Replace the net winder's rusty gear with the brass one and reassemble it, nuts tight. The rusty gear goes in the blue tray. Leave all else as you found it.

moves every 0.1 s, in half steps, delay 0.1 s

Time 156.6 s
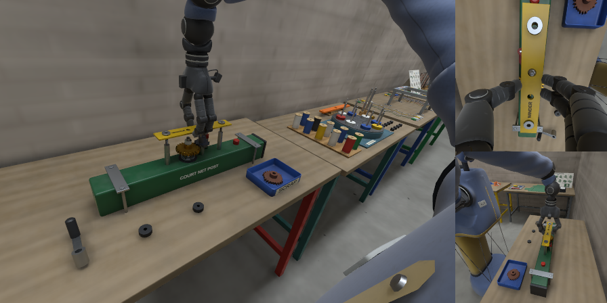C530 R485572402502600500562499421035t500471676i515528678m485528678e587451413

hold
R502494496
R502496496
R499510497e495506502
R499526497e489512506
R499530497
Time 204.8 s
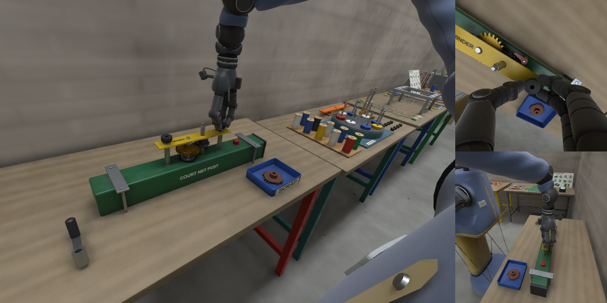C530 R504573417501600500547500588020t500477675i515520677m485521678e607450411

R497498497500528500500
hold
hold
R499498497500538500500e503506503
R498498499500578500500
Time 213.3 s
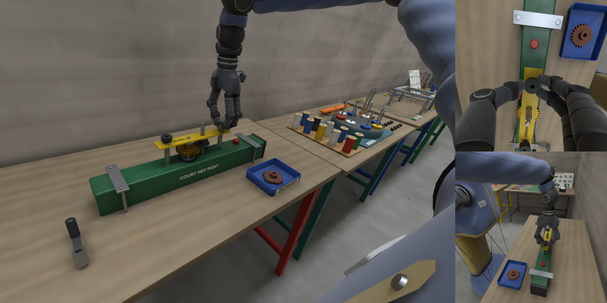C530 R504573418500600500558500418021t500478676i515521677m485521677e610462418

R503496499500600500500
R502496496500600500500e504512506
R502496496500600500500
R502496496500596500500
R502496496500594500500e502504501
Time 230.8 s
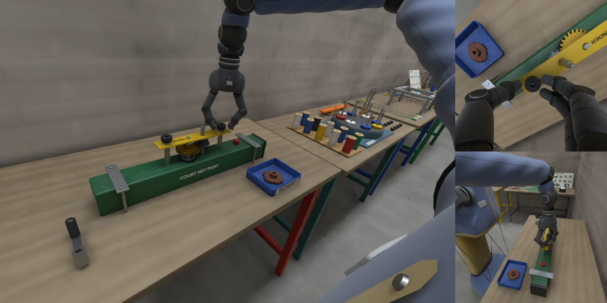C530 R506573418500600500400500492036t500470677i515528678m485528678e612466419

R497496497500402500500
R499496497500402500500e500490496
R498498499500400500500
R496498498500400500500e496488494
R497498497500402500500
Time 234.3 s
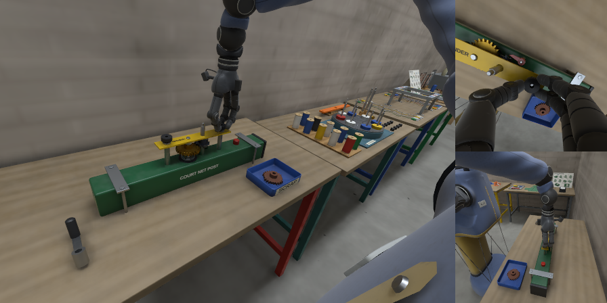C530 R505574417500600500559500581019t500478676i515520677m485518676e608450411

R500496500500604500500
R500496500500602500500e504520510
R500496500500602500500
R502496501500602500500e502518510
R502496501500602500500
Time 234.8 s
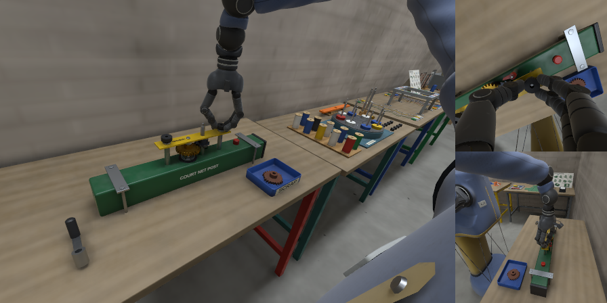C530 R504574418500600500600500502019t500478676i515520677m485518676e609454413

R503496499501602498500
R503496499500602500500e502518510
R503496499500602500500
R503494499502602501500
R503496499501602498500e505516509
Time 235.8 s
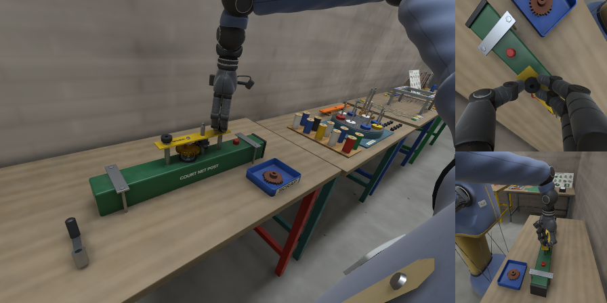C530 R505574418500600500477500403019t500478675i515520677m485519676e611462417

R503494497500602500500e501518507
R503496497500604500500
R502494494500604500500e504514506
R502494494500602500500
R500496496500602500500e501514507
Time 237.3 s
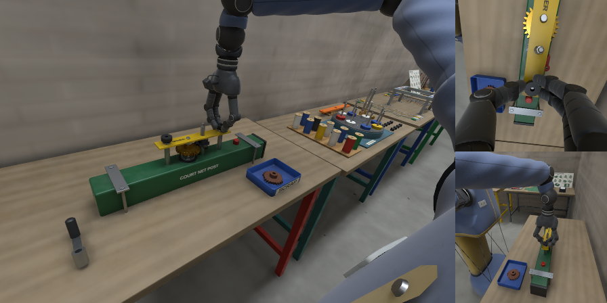C530 R504574416500600500431500573017t500479675i515513675m485524677e611468420

hold
R507496509500504500500t500523490i500488495m500479493
Rt500509497i500495498m500492498
R508494508t500499500i500501500m500501500
R508482508t500499500i500502500m500502500e503478488
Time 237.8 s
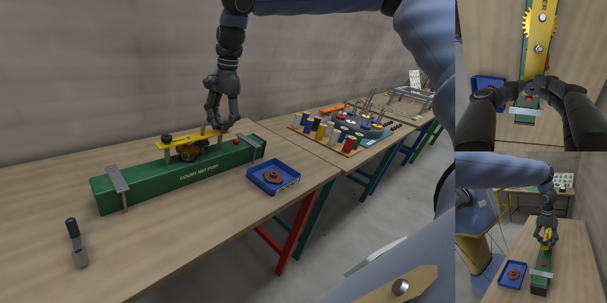C530 R504574417500600500432500574019t500478676i515514676m485524678e611468420

R505468504501500498500t500501499i500499499m500501500e499450476
R494452489499490497500t500501499i500498499m500502500e484426465
R477450467497476497500t500499499i500498498m500503500e466428466
R452466443495468496500t500497500i500507500m500501500e442452478
R437486428493464495500t500497501i500509501e424474490
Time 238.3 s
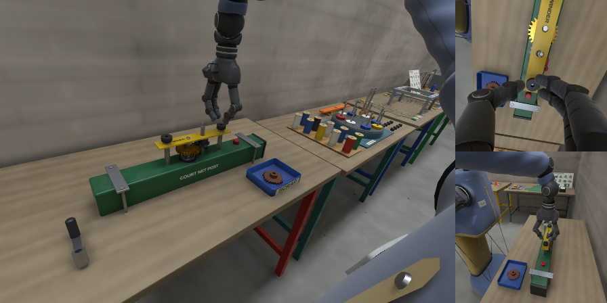C530 R502565414502600498425502566023t500476675i515516676m485527678e608455414

R429500420493464497500t500497501i500508502e415486495
R429504416493464497500i500505502e415490495
R431504412493464497500e412492493
R428500413492464499500e412494491
R428502413490464498500i500501500e413496490
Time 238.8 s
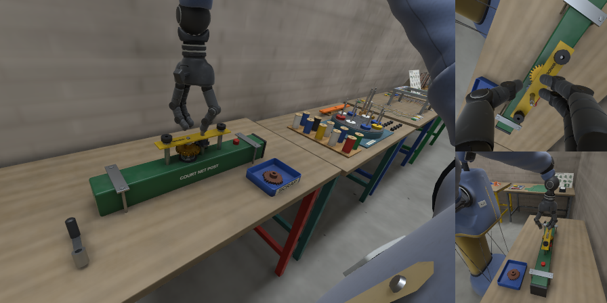C530 R484566393507600494408509538031t500473676i515526678m485526678e585449411

R430504414489464500500e413500485
R430504414489466500500e414500483
R429502416491466501500e413502481
R430504414491466501500e412504478
R428504413488464502500e413506474
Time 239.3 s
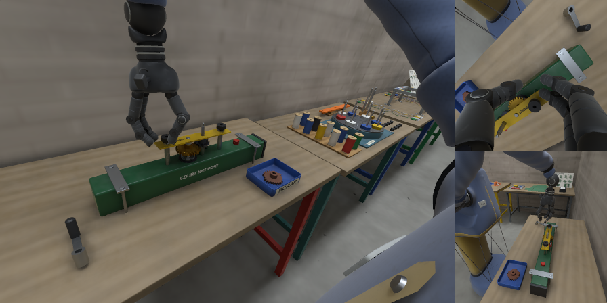C530 R465567370511599488401512506031t500473676i515526678m485526678e561447405

R429502416488464502500e415506471
R429504416488466502500e414510468
R430504414488466502500e414510466
R429504416488466502500e413522470
R429504416488466504500e415528469
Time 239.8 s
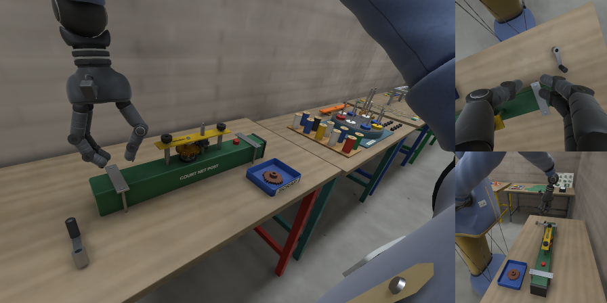C530 R446569348516597483404510473031t500473676i515526678m485526678e537447396

R429508416488466504500
R439526424488466504500
R449548435488466504500
R475576455487466505500e447548493
R501592472487468505500e466554509
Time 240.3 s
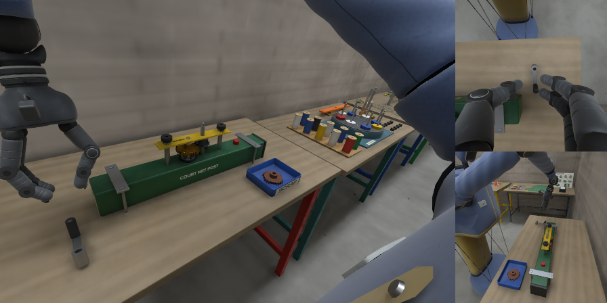C530 R430576329520595477418504443031t500473676i515526678m485526678e515454386

R517590481487468505500e477554519
R519578482487470505500e481550518
R515560480491480505500e486540514
R511546483e489532511
R508526490
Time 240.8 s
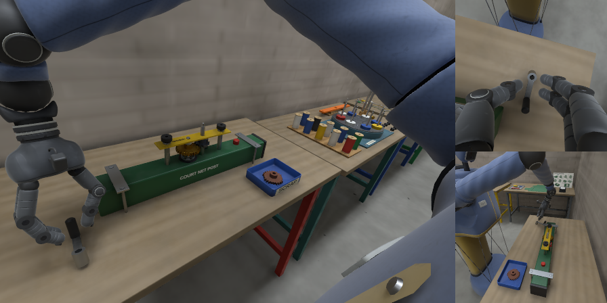C530 R434597324523594473434495425031t500473676i515526678m485526678e508466388

hold
hold
hold
R503512493
R505528489
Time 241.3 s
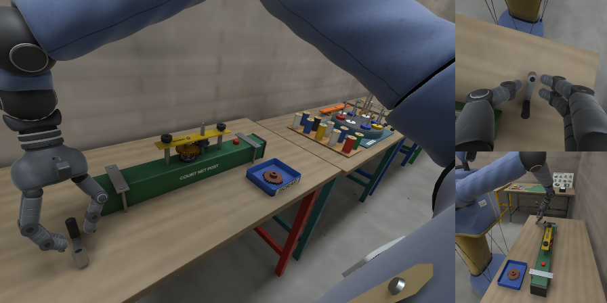C530 R434600324522594473433494426031t500473676i515526678m485526678e508468390

R508540486
R508540486t500503500i500496500m500497500
R507534488t500504500m500496500
R504524491i500496500
R502512494t500504500i500495500m500496500
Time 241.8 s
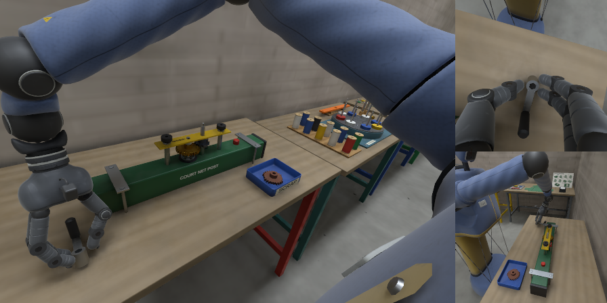C530 R436609321522594473433494426026t500476676i515523678m485523678e505475391

Rt500504500m500496500
Rt500504500i500495500m500496500
Rt500504500i500495500m500496500
Rt500499500i500501500m500496500
Rt500499500i500499500m500501500
Rt500510497i500491497m500494498
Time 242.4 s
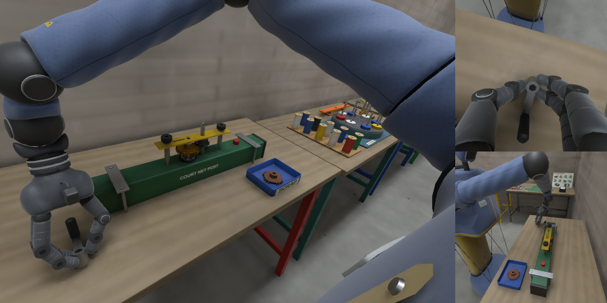C530 R437610321522594473433494426017t500479676i515519678m485518678e505476391

Rt500520492i500484494m500488495
Rt500514495i500489496m500490497
Rt500513494i500488495m500489495
R499488497t500517492i500485494m500485494
R499472497e502480490
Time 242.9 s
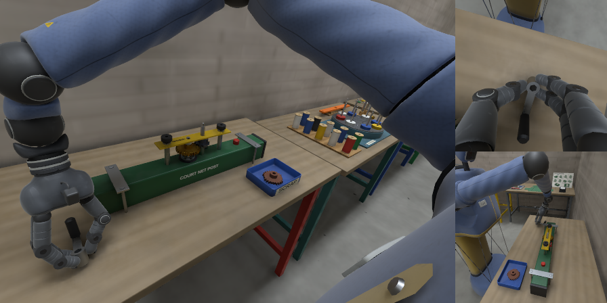C530 R437610321522594473433494426013t500482676i515517678m485517677e505476391

R500452496t500518492i500485494
R502432496504500502500
R501416498506500502500t500520491i500483494m500483494
R499402497505500504500t500523489i500481492m500481492e527434483
R502396496505500504500t500526487i500479491m500479491e533428479
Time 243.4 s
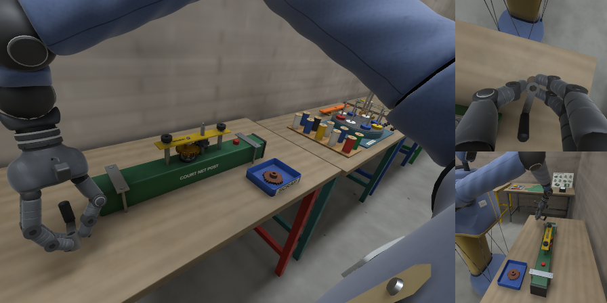C530 R437595321521595475433495426012t500482676i515517677m485517677e509467389

R504392500507500505500
R510398513507500503500
R521404533507500503500
R535424551507500503500e568444504
R547444569507500505500e577454517
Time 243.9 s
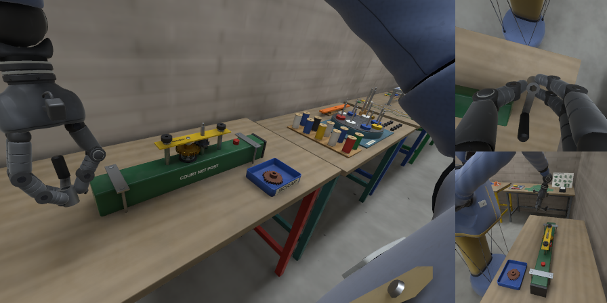C530 R440569326516597481433496425012t500483675i515517677m485517677e521448386

R553464581507500505500e579466524
R555478586506500502500e578476526
R555484586507500503500e576482525
R555484586507500503500e577482524
R555482586507500503500e578482520
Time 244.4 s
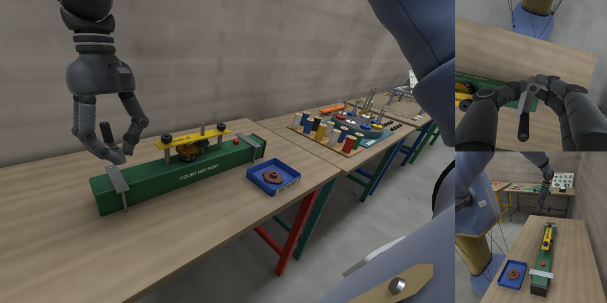C530 R454561348512598486433497425012t500483675i515517677m485517677e543440392

R556484584507500503500e579486518
R555484586508500506500e579488518
R555484586508500506500e578490515
R555482586509502504500e577492513
R555484586507502503500e573494511
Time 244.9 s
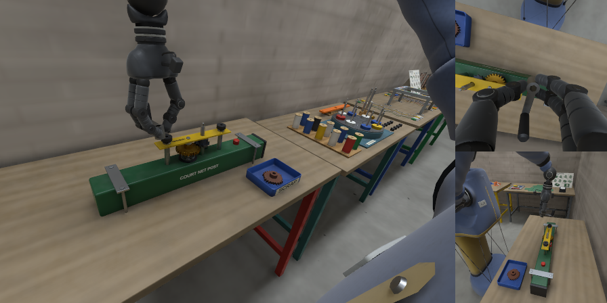C530 R469558372507599491433498426012t500483675i515517677m485517677e565436398

R555482586507500503500e574494509
R557484587509500504500e574498509
R556484584509500504500e572502509
R553484581508500506500e569504507
R546494571507500503500e559508510
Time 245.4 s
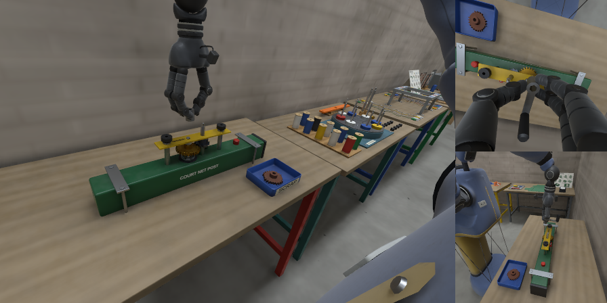C530 R483555395503600496433500426012t500483675i515517677m485517677e585435400

R538508559507502503500e543512511
R525520539
R512526518
R503522503
hold
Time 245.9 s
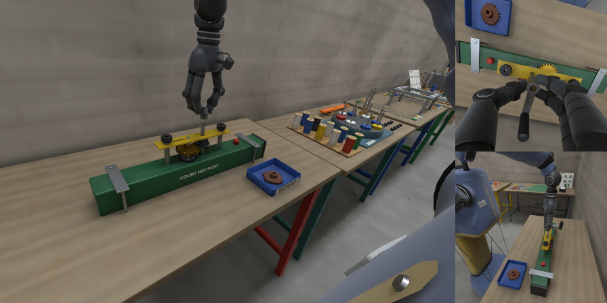C530 R491560408501600500432501426012t500483675i515517677m485517677e595439404

R500498496
hold
R500496496502500501500
hold
hold
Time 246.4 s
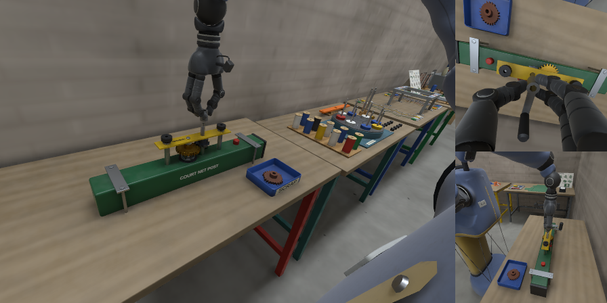C530 R491560407501600500432501427012t500483675i515517677m485517677e595439404

R501500498503498503500
R502502496504498506500
R502506496502498505500
R499508497e509528519
R499512497e506536526
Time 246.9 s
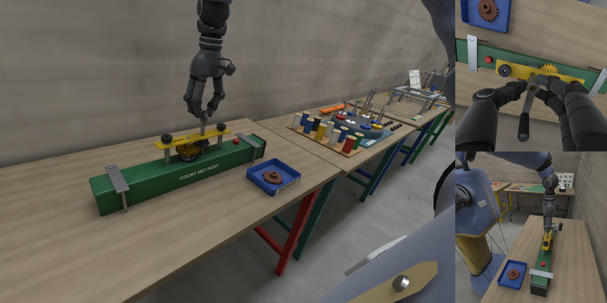C530 R491561407498600502433500426012t500483675i515517677m485517677e597440404

R499514497e504534526
R499512497
R500512496
R502512496
R502512496
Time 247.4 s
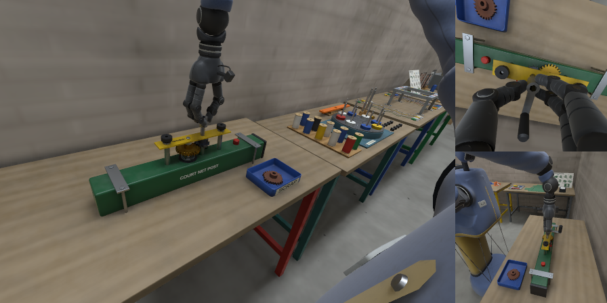C530 R491566407498600502433500426012t500483675i515517677m485517677e597446409

hold
R499500497
hold
hold
R499508497
R499520497
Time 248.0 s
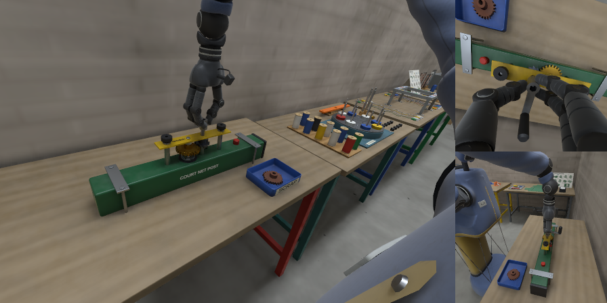C530 R491567407498600502433500426012t500483675i515517677m485517677e597447410

R501524498
R501518498t500519491i500484494m500483493
R500510496t500507497i500494498m500494498
R500504496t500499500i500501500m500501500
R499500497t500498500i500502500m500502500
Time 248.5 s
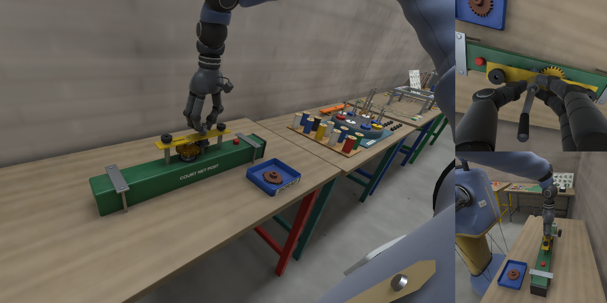C530 R491573407498600501433500426012t500482676i515517678m485517677e596450412

R501500498t500497500i500503500m500503500
Rt500497500i500504500m500504500
Rt500494500i500507500m500507500
Rm500507500
R499490497m500504500
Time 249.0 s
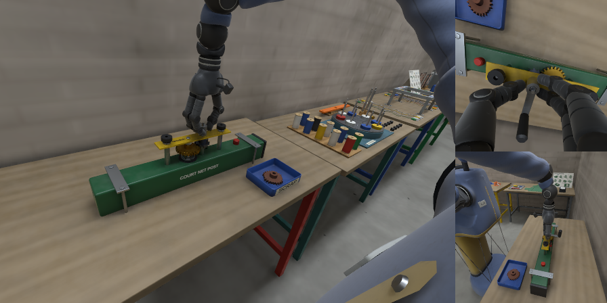C530 R491573407498600502433500426023t500477676i515522678m485522678e596450412

R499472497e506488492
R504454500500488500500t500499500e515478485
R516440509501454498500e526470479
R533442525501428498500e540472478
R552464541501420498500e553484483
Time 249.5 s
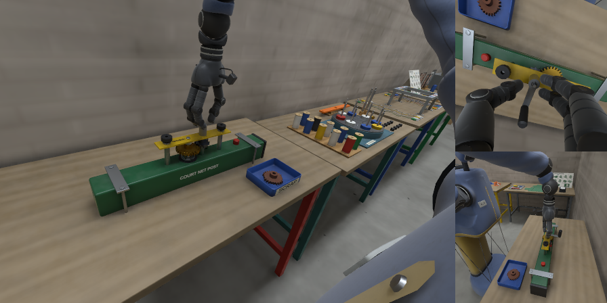C530 R493565409498600502444500417031t500473676i515526678m485526678e599445408

R567486552502420496500e558496490
R570500555502420496500e557502494
R569504557502420496500e554504495
R566520554502420496500e546510500
R560542547502416496500e536518507
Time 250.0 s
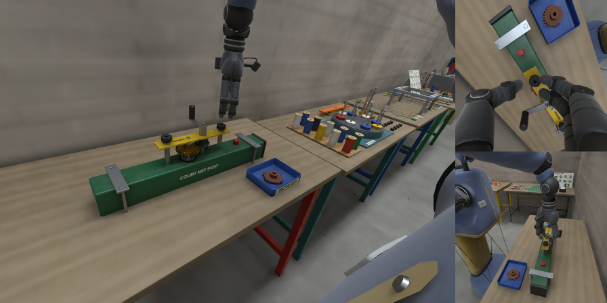C530 R509562422499600500514501401031t500473676i515526678m485526678e614443405

R549560538501426498500e527536518
R531570524501454498500e521564537
R515572511501480498500e516584550
R504560502e507576544
R500542496
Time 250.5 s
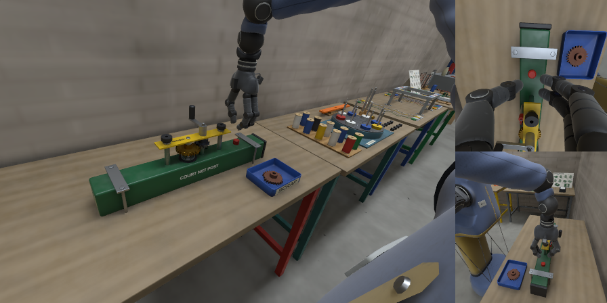C530 R520578431500600500561499421031t500473676i515526678m485526678e622455411

R498516495502500501500
R500502496
hold
hold
hold
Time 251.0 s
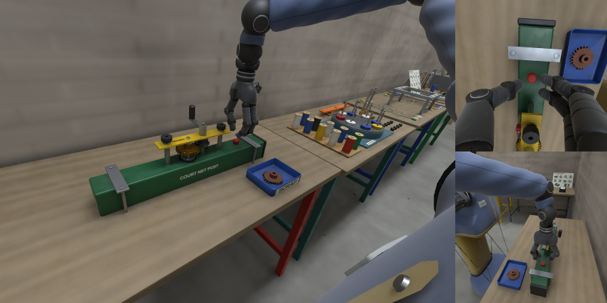C530 R520584431500600500562500421031t500473676i515526678m485526678e622461414

R499518497e502532516
R500538496t500503500i500497500m500497500e504556528
R501546498t500510500i500489500m500489500e501552524
R501536498t500510500i500489500m500489500
R499518497t500504500i500497500m500497500
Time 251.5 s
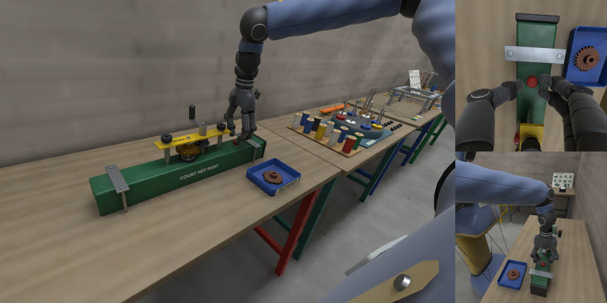C530 R520590431501600500562500421024t500476676i515523678m485523678e622468418

R500504496t500506498i500495498m500495498
Rt500518491i500487494m500486494
Rt500529485i500477490m500477490
Rt500529484i500477489m500476489
Rt500528485i500477490m500476489
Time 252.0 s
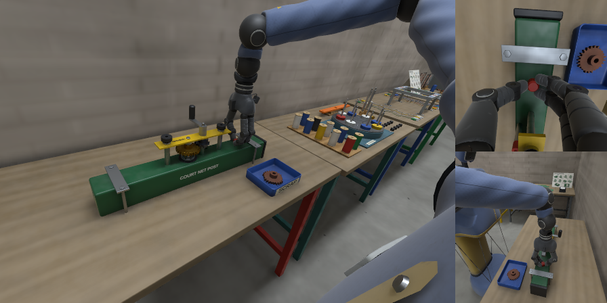C530 R520593431500600500562500421011t500484675i515516677m485517677e622470419

hold
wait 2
R499494497
R499476497
R499456497
R500432496
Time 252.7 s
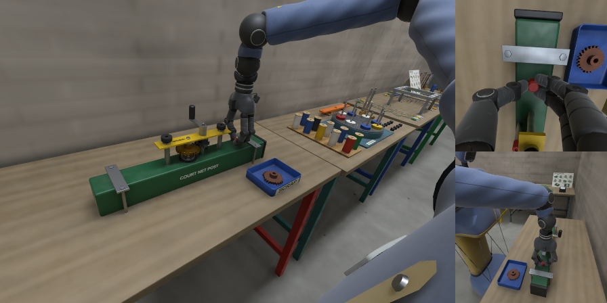C530 R520592431500600500562500421010t500484674i515516677m485517677e622469418

R500418496500504500500e508466482
R496404494500528500500e505460478
R489400489500554500500e500462480
R475410477500572500500e485468485
R458424465498582499500e466472492
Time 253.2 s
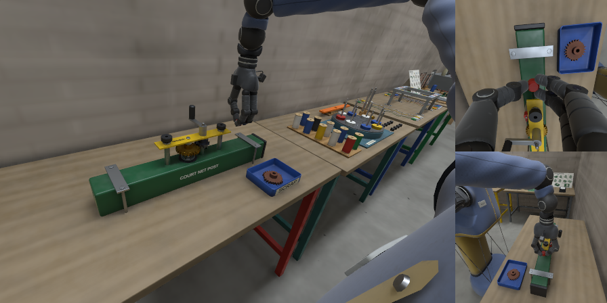C530 R519570431500600500545501411010t500484674i515516677m485517677e625460413

R444448453498584499500e452480500
R437468448501584498500e444486505
R434484444500580500500e440494508
R434488444500580500500e440496508
R437492443499580502500e442494504
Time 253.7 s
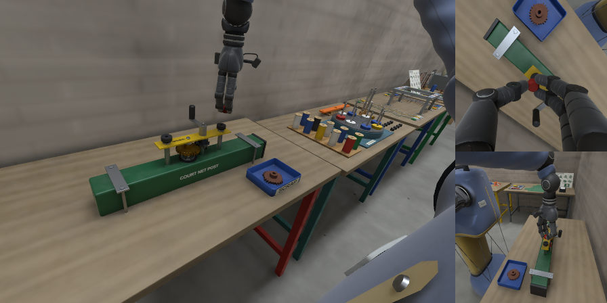C530 R505558419501600501473501404010t500484674i515516677m485517677e612454412

R442502447499578502500e443480491
R448512454499572502500e446470484
R467522471499546502500e463472485
R486526486e483490495
R500518496
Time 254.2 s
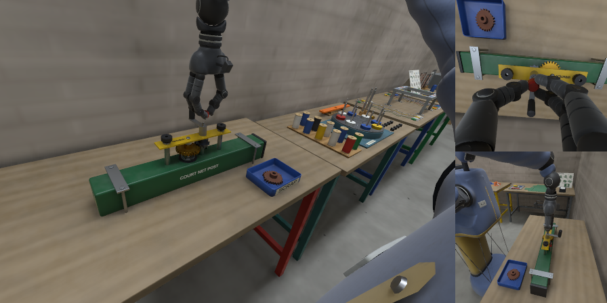C530 R491561408501600501421501438010t500484674i515516677m485517677e597447409

hold
R501498498500500500500
R500498496
hold
R499500497499500502500
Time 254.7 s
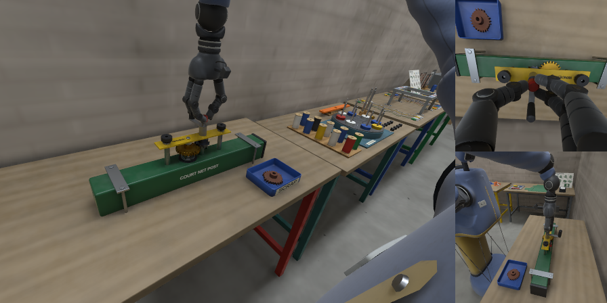C530 R491563408501600500421501439010t500484674i515516677m485517677e597447410

R499502497497500503500
R499506497497500503500
R499508497
R499508497
R499508497
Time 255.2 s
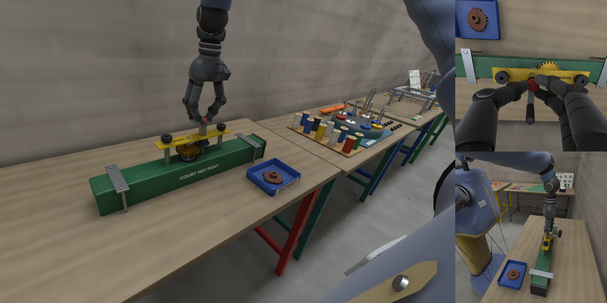C530 R491565407499600499421498439010t500484674i515516677m485517677e598449411

hold
Rt500527486m500475488
hold
hold
R502504496
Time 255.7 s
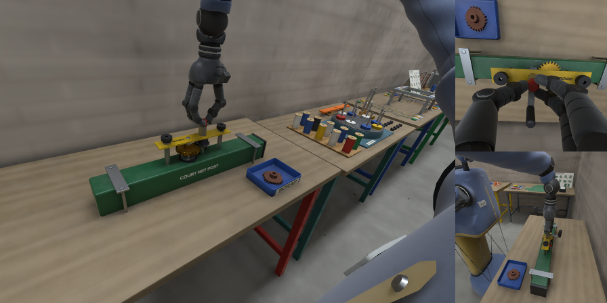C530 R491566407499600499421498439010t500484674i515516677m485517677e598450411

R501512498
R499516497
R499522497
R501528498t500528485m500477490
R501532498
